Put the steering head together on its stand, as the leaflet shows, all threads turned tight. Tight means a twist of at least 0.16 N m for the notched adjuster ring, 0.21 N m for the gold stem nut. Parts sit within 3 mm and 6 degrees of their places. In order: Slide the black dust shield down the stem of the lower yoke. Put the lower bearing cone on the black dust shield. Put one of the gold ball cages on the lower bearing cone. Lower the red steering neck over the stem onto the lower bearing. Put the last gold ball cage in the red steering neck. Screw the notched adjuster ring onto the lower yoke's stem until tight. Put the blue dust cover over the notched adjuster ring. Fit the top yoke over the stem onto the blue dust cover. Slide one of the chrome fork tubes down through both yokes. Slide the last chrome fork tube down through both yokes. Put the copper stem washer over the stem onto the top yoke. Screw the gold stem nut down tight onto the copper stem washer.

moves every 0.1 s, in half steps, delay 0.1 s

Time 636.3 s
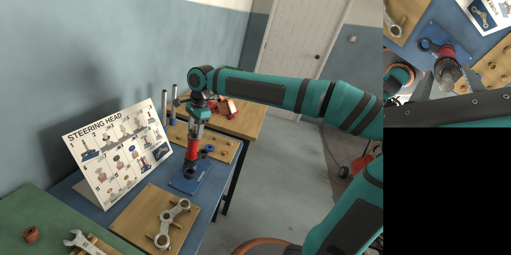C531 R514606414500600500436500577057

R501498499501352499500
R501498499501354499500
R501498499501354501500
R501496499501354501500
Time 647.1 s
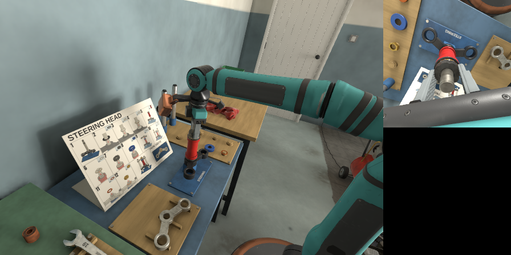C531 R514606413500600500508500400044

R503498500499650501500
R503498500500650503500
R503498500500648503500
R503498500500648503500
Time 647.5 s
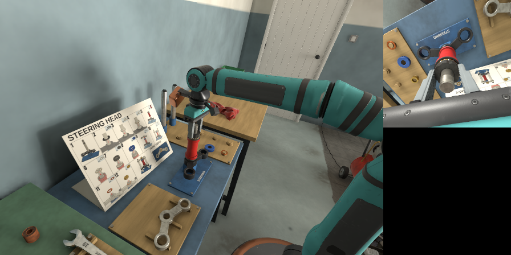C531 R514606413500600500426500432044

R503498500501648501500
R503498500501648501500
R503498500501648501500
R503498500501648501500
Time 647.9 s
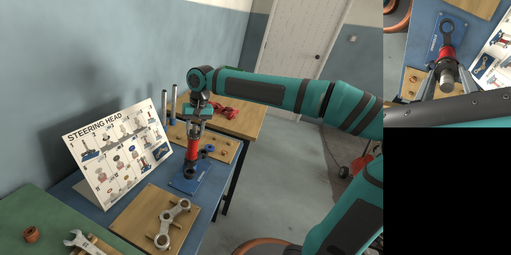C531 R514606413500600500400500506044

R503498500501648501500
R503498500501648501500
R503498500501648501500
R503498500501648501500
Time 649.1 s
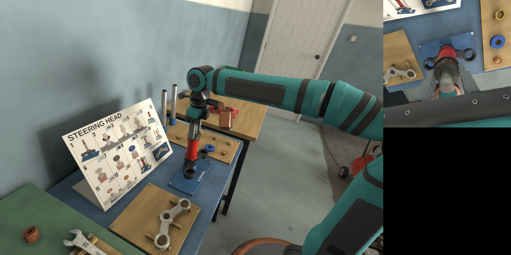C531 R514606413500600500546500589044

hold
hold
hold
R503498500500498500513
hold
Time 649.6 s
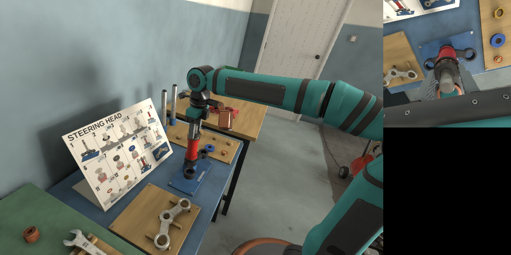C531 R514606413500600500547500588046

hold
hold
R501498499501480501500
R501498499501438501500
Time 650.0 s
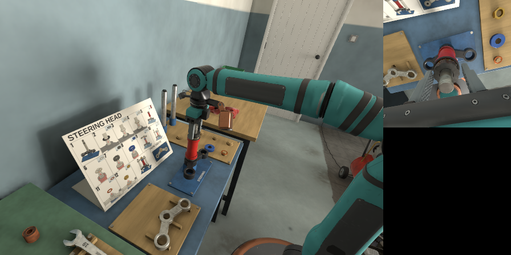C531 R514606414500600500546500589057

R501498499501396501500
R501498499501368499500
R501498499501358499500
R501496499501354499500
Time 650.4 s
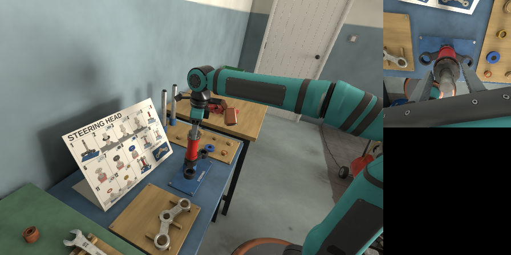C531 R514606413499600500504500600057

R501496499500354500500
R501496499500352500500
R503498500500352500500
R503498500501352501500
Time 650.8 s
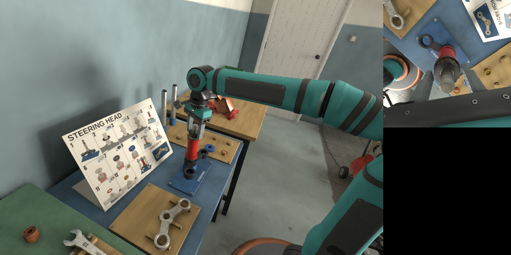C531 R514606413500600500432500573057

R503498500501352501500
R503498497501354501500
R503498497501354501500
R501498499500354500500
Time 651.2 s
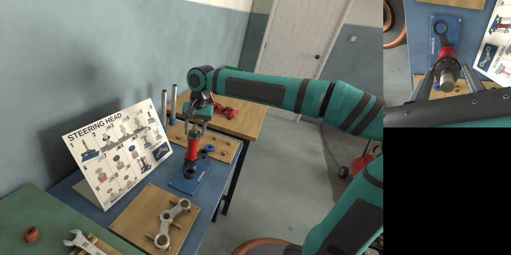C531 R514606413500600500400500491057

R501496499500352500500
R501496499500352500500
R501496499500352500500
R503498500501352501500
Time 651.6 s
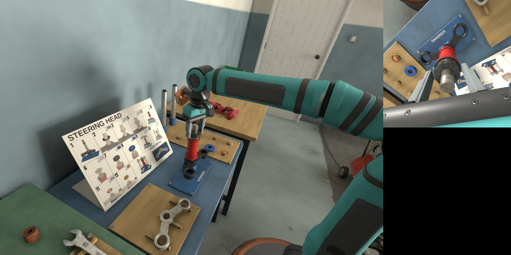C531 R514606413500600500430500429057

R503498500500352500500
R503498500500352500500
R501498499500354500500
R501498499500354500500
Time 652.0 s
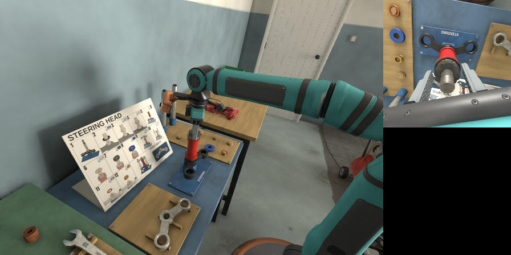C531 R514606413500600501513501401057

R501498499500354500500
R503496500500352500500
R503498500499352499500
R503498500499352499500
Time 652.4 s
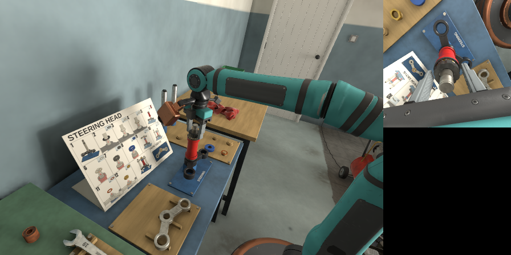C531 R514606413500600501574501433057

R501498499499352499500
R501498499500362500500
R501496499500402500500
R501498499500446500460
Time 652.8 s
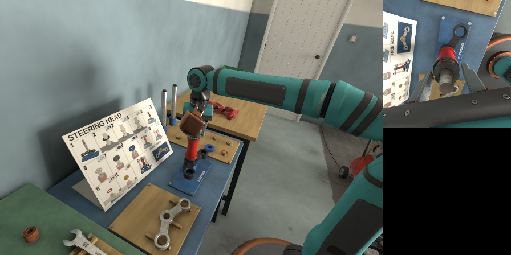C531 R514606413500600500599500515057

R501498499500478500460
R501498499500494500460
R503498500501498499490
R503498500500510500490
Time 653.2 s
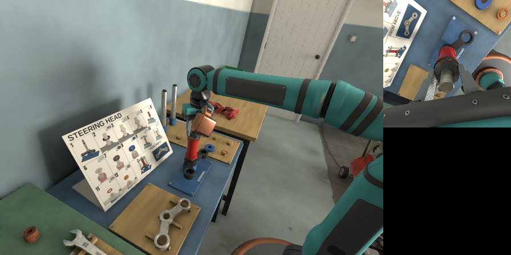C531 R514606413499600500595501530044

R503498500500550500490
R503498500500594500500
R503498500500626500500
R503498500500642500500
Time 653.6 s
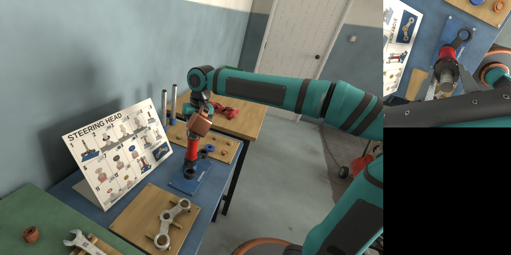C531 R514606413499600500599501511044

R503498500500646500500
R503498500500648500500
R503498500500648500500
R503498500499650501500
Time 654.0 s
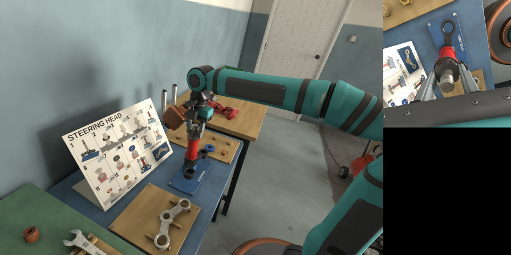C531 R514606413500600501579501439044

R503498500499650501500
R503498500499650501500
R503498500499650501500
R503498500499650501500
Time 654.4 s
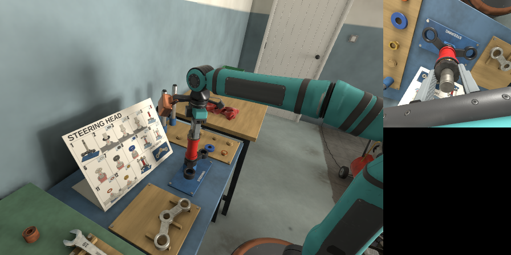C531 R514606413500600501500501400044

R503498500499650501500
R503498500500648503500
R503498500500648503500
R503498500500648503500
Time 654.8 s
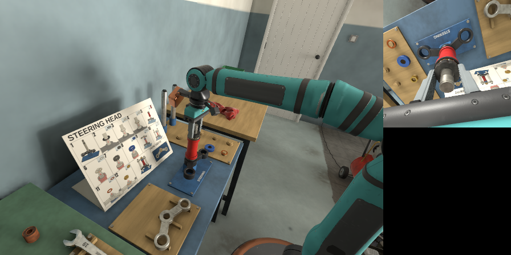C531 R514606413501600500435500424044

R503498500500650503500
R503498500501650501500
R503498500501650501500
R503498500501650501500
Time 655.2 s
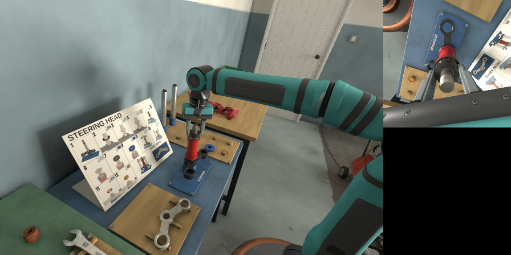C531 R514606413500600500400500494044

R503498500501648501500
R503498500501648501500
R503498500501648501500
R503498500501648501500
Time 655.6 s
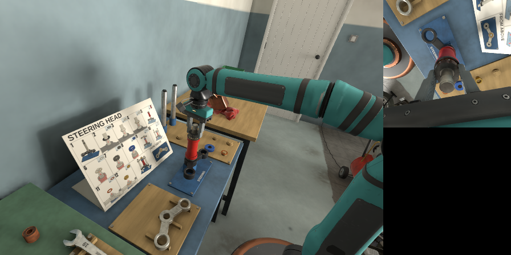C531 R514606413500600500427500568044

R503498500501648501500
R503498500501648501500
R503498500500644500500
R503498500500612500500
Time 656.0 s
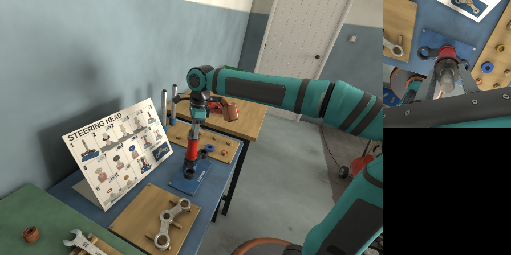C531 R514606413500600500499500600044

R503498500500568500500
hold
hold
hold
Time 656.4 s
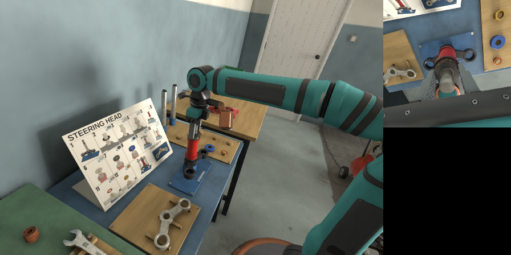C531 R514606413500600500545500589044

hold
R503498500501500499513
hold
hold
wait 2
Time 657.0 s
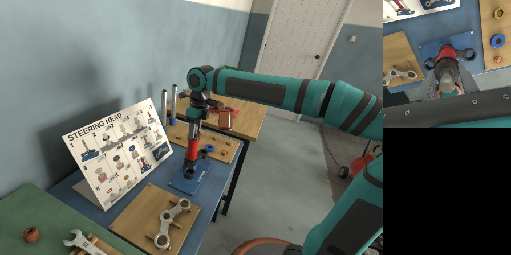C531 R514606413500600500546500589044

hold
R501498499500496500500
R501498499500462500500
R501498499500418500500
